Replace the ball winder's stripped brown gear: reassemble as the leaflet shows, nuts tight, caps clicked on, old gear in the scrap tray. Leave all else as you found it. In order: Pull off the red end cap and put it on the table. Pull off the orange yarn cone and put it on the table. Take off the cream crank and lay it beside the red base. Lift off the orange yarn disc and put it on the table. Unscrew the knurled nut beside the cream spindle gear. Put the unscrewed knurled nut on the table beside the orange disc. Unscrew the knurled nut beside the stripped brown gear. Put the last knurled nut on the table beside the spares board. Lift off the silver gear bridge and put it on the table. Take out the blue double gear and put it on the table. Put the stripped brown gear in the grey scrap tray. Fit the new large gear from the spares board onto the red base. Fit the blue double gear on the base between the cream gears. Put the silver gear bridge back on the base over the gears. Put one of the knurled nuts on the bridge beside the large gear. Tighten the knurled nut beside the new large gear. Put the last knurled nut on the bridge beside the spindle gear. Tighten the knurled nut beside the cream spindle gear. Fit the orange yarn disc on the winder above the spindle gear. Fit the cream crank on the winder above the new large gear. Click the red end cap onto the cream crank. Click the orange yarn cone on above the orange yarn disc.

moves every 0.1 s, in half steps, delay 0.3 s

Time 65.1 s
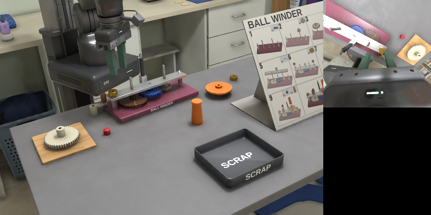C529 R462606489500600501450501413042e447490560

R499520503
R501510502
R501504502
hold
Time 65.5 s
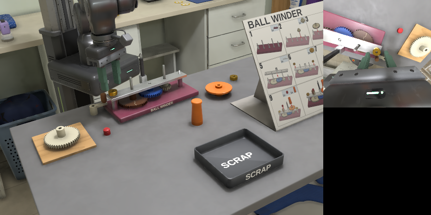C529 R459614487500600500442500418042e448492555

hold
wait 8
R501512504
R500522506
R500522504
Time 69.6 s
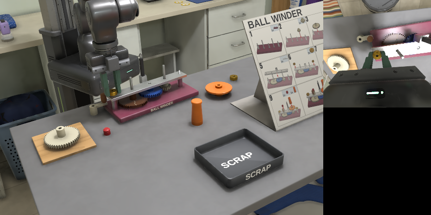C529 R459619488500600500568500573024e449494552

R499498503500388500500
R499498503500390500500
R499498503500390500500
R499498503500388500500
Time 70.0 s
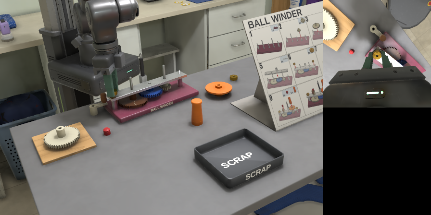C529 R459619488500600500490500599024e449494552

R501498502500388500500
R501498502500390500500
R501498502500390500500
R501498502500388500500
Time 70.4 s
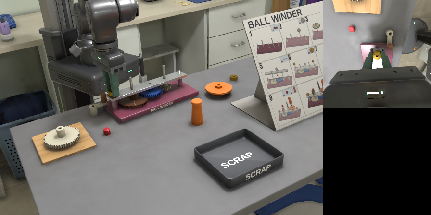C529 R459619488500600500425500566024e449494552

R501498502500396500500
R501498502500436500500
R501498502500478500500
hold
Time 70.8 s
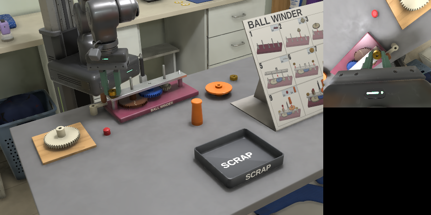C529 R459619488500600500401500485024e449494552

hold
R501498502500500500510
R501498502500500500509
hold
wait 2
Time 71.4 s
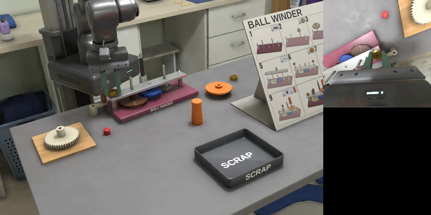C529 R459619488500600500402500480024e449494552

hold
R499500503500508500500
R499500503500546500500
R499498503500588500500
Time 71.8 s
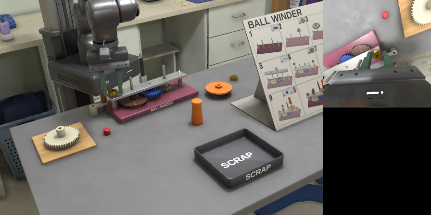C529 R459619488500600500402500481033e449494552

R499498503500608500500
R499498503498610501500
R499500503498610501500
R501498504500610500500
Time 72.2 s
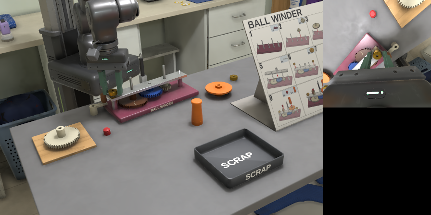C529 R459619488500600500407500536033e449494552

R501498502500612500500
R501498502500612500500
R499500503500610500500
R499500503500610500500
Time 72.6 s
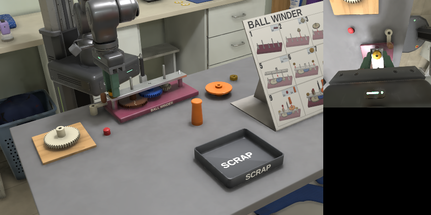C529 R459619488500600500475500597033e449494552

R499498503500610500500
R501498502500610500500
R501498502500610500500
R501498502500610500500
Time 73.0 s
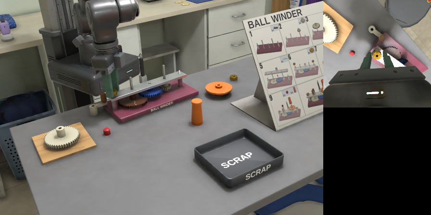C529 R459619488500600500547500588033e449494552

R499498503500612500500
R499500503500612500500
R499500503500610500500
R501498502500610500500
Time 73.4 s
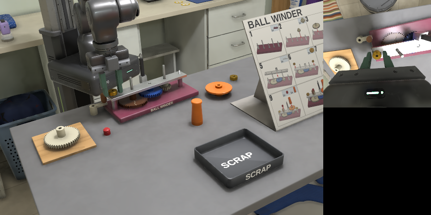C529 R459619488500600500597500524033e449494552

R501498502498610501500
R499498503498610501500
R499498503500610500500
R501498502500610500500
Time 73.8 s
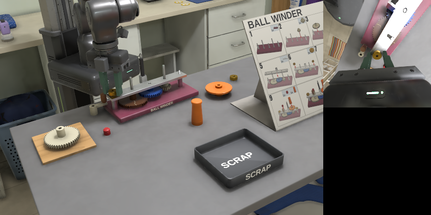C529 R459619488500600500582500443033e449494552

R501500502500610500500
R499500503500612500500
R499498503498612501500
R499498503498602501500
